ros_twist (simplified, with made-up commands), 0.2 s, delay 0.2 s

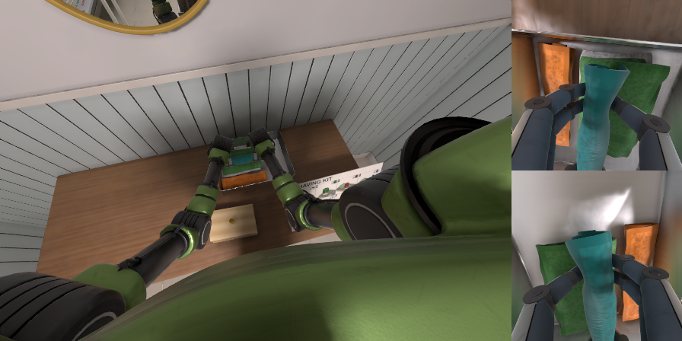R 561 -172 102, -11 1 -99, -99 8 11, 19, tips 0 -19 146, 12 18 147, -12 18 147. L 572 -22 102, -11 1 -99, 99 -8 -11, 18, tips 0 18 146, 12 -17 147, -12 -17 147. Base. Camera 93 -20 963, 41 -13 -90, -31 -95 0

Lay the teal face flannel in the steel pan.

right_twist: {linear: {x: 0.037, y: -0.001, z: -0.048}, angular: {x: 0.00, y: 0.00, z: 0.00}}
right_gripper: {position: 0.017}
right_thumb: {thumb_x: 0.000, thumb_y: 0.000, thumb_z: 0.000}
right_index: {index_x: 0.000, index_y: 0.000, index_z: 0.000}
right_middle: {middle_x: 0.000, middle_y: 0.000, middle_z: 0.000}
left_twist: {linear: {x: 0.035, y: -0.002, z: -0.049}, angular: {x: 0.00, y: 0.00, z: 0.00}}
left_gripper: {position: 0.015}
left_thumb: {thumb_x: 0.000, thumb_y: 0.000, thumb_z: 0.000}
left_index: {index_x: 0.000, index_y: 0.000, index_z: 0.000}
left_middle: {middle_x: 0.000, middle_y: 0.000, middle_z: 0.000}
cmd_vel: {linear: {x: 0.000, y: 0.000}, angular: {z: 0.00}}
